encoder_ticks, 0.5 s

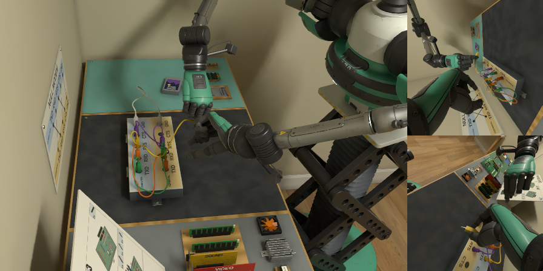R joints 110 47 -114 102 114 -48 -42, 481 -101 953, 8 -12 -99, 10 99 -11, 1, tips 14 34 124, 16 56 126, 7 44 63, -10 41 56, -22 41 51. L joints 126 39 -142 99 25 26 4, 558 57 1004, 71 -41 -58, 50 87 0, 14, tips 15 -26 125, 15 -67 126, 6 -44 74, -10 -40 66, -21 -39 59. Torso joints 275. Base. Camera 842 733 1629, -33 -71 -63, -93 37 7
3302,2583,751,3212,3341,1505,1567,1,14,34,124,16,56,126,7,44,63,-10,41,56,-22,41,51,3484,2496,429,3177,2336,2348,2097,14,15,-26,125,15,-67,126,6,-44,74,-10,-40,66,-21,-39,59,275,0,0,2048

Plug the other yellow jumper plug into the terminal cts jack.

3364,2715,656,3422,2697,1651,1873,0,18,62,113,21,29,113,7,44,63,-11,43,56,-22,42,51,3484,2495,429,3177,2336,2347,2097,14,14,-27,124,15,-68,125,6,-44,74,-10,-41,66,-21,-40,59,275,0,0,2048
